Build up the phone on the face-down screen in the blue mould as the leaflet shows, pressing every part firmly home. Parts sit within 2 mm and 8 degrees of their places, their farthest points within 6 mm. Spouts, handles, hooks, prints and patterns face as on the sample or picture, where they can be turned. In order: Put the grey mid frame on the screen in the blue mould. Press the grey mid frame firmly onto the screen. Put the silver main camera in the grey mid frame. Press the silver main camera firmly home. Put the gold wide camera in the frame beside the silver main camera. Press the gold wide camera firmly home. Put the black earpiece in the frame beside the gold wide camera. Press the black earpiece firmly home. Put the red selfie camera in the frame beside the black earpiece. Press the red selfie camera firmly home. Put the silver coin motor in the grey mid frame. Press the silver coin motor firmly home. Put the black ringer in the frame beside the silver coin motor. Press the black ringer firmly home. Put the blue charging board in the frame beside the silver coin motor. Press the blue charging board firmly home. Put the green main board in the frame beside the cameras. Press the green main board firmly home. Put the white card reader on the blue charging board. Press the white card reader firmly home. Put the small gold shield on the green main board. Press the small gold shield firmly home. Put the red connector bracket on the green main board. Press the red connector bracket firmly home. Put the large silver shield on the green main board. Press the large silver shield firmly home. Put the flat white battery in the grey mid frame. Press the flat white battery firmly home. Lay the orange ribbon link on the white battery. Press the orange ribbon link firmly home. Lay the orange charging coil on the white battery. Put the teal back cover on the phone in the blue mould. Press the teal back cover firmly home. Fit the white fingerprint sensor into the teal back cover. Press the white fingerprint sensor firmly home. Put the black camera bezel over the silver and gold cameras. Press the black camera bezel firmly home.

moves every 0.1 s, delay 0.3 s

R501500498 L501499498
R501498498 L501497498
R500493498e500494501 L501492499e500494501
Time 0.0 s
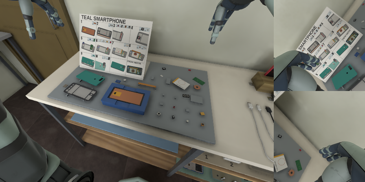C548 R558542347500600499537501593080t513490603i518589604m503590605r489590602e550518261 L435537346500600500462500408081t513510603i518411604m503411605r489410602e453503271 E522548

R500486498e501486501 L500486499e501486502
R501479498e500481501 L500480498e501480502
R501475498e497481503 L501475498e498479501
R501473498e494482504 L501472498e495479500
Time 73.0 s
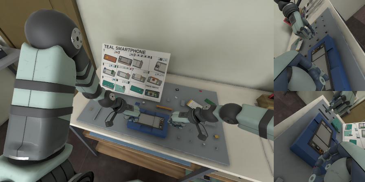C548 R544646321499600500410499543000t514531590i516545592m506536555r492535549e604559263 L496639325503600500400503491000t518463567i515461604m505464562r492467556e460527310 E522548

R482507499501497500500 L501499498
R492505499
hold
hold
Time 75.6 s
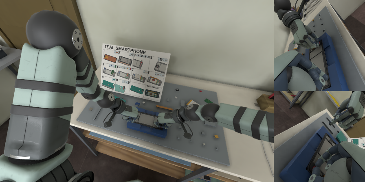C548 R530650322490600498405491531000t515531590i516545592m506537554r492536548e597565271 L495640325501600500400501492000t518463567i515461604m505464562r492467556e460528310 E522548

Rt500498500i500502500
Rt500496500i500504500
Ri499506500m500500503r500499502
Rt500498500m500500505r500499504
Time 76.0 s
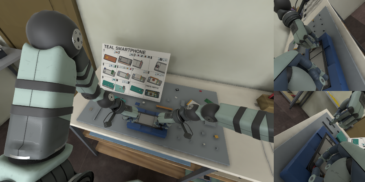C548 R530650321490600498405491531000t515530590i516546592m506536555r492535549e597565271 L495640324501600500400501492000t518463567i515461604m505464562r492467556e460528310 E522548

Rm500500505r500499505
Rm500501504
Rr500500502
Rr500500501
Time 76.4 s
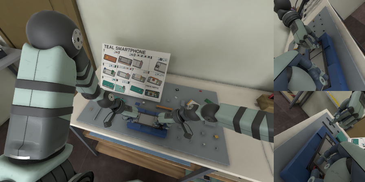C548 R530650321490600498405491531004t514527590i515552592m506536559r492534552e597565271 L495640324501600500400501492000t518463567i515461604m505464562r492467556e460528310 E522548

hold
hold
R499500499501503497500
R499500499502506494500t500501500i500498499
R499499499502504495500t500504500i500494499
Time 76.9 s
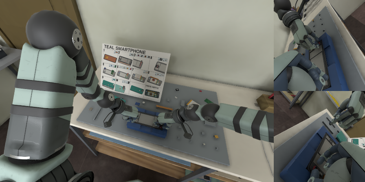C548 R530650321490600498405491531005t514527590i515553592m506537562r492534555e597565271 L495640324501600500400501492000t518463567i515461604m505464562r492467556e460528310 E522548

Ri500495500
Rt500503500i500495500
Rt500498500i500495500
Ri501495499
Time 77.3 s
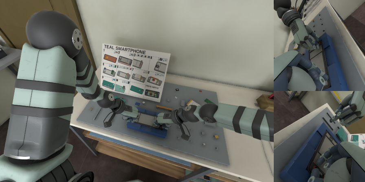C548 R530650322496600501407496536002t514529590i515549591m506537562r492534555e596563272 L495640324501600500400501492000t518463567i515461604m505464562r492467556e460528310 E522548

Rt500501500i500499499
Rt501504499i501498498m500500498r500500498
Rm500500497
Rt500503499i500498499r500500497
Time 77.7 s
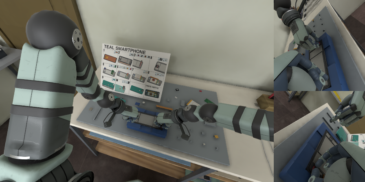C548 R530650322496600501407496536000t514528590i516545592m506537562r492534555e596563272 L495640324501600500400501492000t518463567i515461604m505464562r492467556e460528310 E522548

Rt500502499i500498500m500500497
Rr500500498
Rt500502500m500500497r500501498
Ri500498500
R500498498i500498499
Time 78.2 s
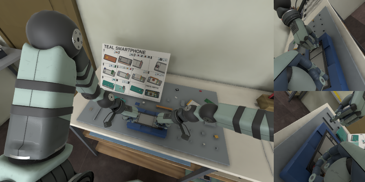C548 R530650322496600501407496536000t515532589i516543591m506537558r492534552e596563272 L495640324501600500400501492000t518463567i515461604m505464562r492467556e460528310 E522548

R500497498t500503499r500501499
R500497499i500498499
R500497499
hold
hold
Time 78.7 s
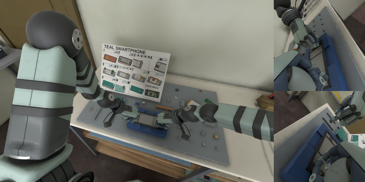C548 R530650321496600501407496536000t515532590i516542591m506537556r492535550e596563272 L495640324501600500400501492000t518463567i515461604m505464562r492467556e460528310 E522548

hold
Ri500499499m500500501
Rt500499500i499503500m500500502r500499503
Rt500495501i499508501r500499504
Rt500494501i499509501m499498504r500499505
hold
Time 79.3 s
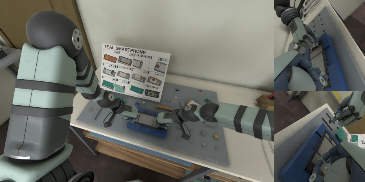C548 R530649321496600501407496536000t514533590i516542591m506537556r492535550e596562271 L495640324501600500400501492000t518463567i515461604m505464562r492467556e460528310 E522548

Rm500499503
hold
Rm500501501
R499500499m500501502
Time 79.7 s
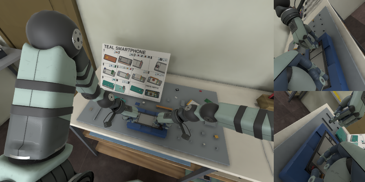C548 R530649321496600501407496536003t514527591i515552592m505535560r492534555e596562271 L495640324501600500400501492000t518463567i515461604m505464562r492467556e460528310 E522548

R499502499500500499500
R499502500499500499500m500501501
R499502500499499499500
R499501499500499499500
R499501498500500499500
hold
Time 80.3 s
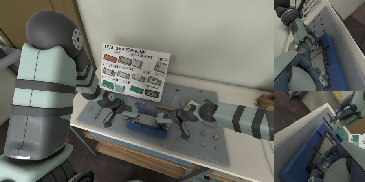C548 R530650322497600500407497536005t514527591i515552592m505536563r492534555e595562272 L495640325501600500400501492000t518463567i515461604m505464562r492467556e460528310 E522548

hold
hold
Rt500503500i500496500
Rt500505500i500495500
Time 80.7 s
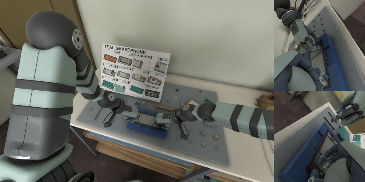C548 R529651322498600500406499535005t514527591i515552592m505537563r492534555e594562273 L495640324501600500400501492000t518463567i515461604m505464562r492467556e460528310 E522548

Ri500495500
Rt500499500i501494500
Ri501495499
Rt500501498i500498498m500500499
Rt500504498i500498498m500500497r500500498
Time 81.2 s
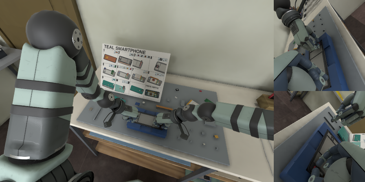C548 R530651322498600500406499535000t514530591i515547592m505537563r492534555e594562273 L495640325501600500400501492000t518463567i515461604m505464562r492467556e460528310 E522548

Ri500499498
Rt501504499i501498499m500500497r500500498
Rm500500497r500500498
Ri500498499r500500498
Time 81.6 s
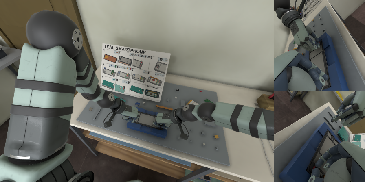C548 R530651322498600500406499535000t514529590i516545591m505537561r492534554e594562273 L495640324501600500400501492000t518463567i515461604m505464562r492467556e460528310 E522548

R500500499501500501500
R500499499502501504500t500502499
R500499499503502506500t500502499e512513493
R500499499503502506500
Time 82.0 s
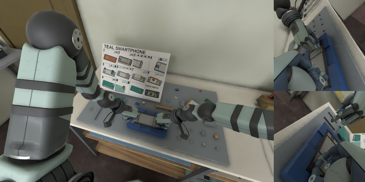C548 R530651322498600500406498535000t515530590i516543590m506537557r492534552e594562273 L495640324501600500400501492000t518463567i515461604m505464562r492467556e460528310 E522548

R500500498502502505500
Ri500499500
hold
hold
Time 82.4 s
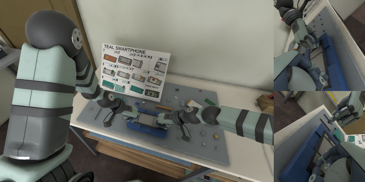C548 R529650322490599504408490537000t515531590i516543590m506537557r492534551e598566270 L495640325501600500400501492000t518463567i515461604m505464562r492467556e460527310 E522548

R499499499t500502500i500499500r500501499
Rt500503499m500500499
R499498499i500498499m500500498r500501498
R499497499t501504498
R499497499t501504499i500498499m500501498
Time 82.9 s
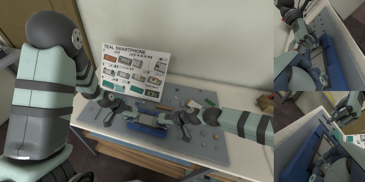C548 R529650322489599504408488538000t514531590i516543591m506537557r492535551e599567269 L495640325501600500400501492000t518463567i515461604m505464562r492467556e460527310 E522548

R500497499r500500499
Ri500498499
Ri500497499
Rt500503499
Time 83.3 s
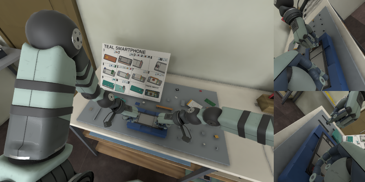C548 R529649321489599504408489538000t515533589i516542590m506537555r492535549e599566269 L495640324501600500400501492000t518463567i515461604m505464562r492467556e460527310 E522548

hold
Rt500502499i500499499m500500501
Rm500499502r500500501
Rt501501500i500499500m500500502r500500502
Rt500497500i499504500m500499503r500499504
Rt500493501i499509501m500500504r500499505
Rt500492500i499510500r500499504
Rm500501503r500499503
